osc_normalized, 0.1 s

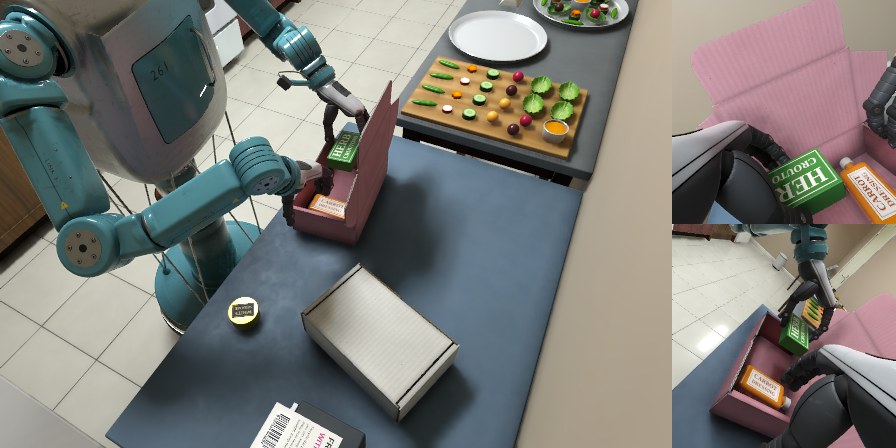R 464 -124 118, 1 0 -100, 26 97 0, 82, tips 15 -2 124, 22 95 125, 4 95 125. L 480 56 117, 11 -36 -93, -99 -4 -10, 50, tips 15 -15 124, 22 -79 125, 4 -80 125. Base. Camera 763 -639 790, -26 57 -78, 93 36 -5

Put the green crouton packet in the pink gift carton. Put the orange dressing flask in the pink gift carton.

[-0.032, -0.150, 0.000, 0.000, 0.000, -0.093, -0.71, 0.000, 0.000, 0.000, 0.000, 0.000, 0.000, 0.000, 0.000, 0.000, 0.006, -0.025, -0.068, 0.000, 0.000, 0.000, 0.27, 0.000, 0.000, 0.000, 0.000, 0.000, 0.000, 0.000, 0.000, 0.000, 0.000, 0.000, 0.000]
